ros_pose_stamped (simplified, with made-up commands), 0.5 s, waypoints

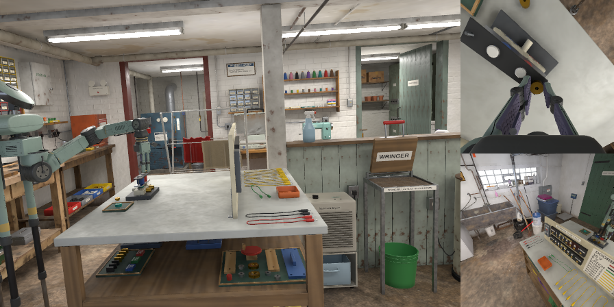R 761 90 997, 0 0 -100, -58 81 0, 23. Base. Camera 1144 -1888 1316, 5 99 -13, 100 -6 -6
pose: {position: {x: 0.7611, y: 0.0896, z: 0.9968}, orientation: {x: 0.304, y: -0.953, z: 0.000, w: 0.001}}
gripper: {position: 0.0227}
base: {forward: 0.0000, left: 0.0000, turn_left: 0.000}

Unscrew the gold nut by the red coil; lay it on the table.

pose: {position: {x: 0.7617, y: 0.0892, z: 0.9974}, orientation: {x: 0.744, y: -0.668, z: 0.000, w: 0.001}}
gripper: {position: 0.0141}
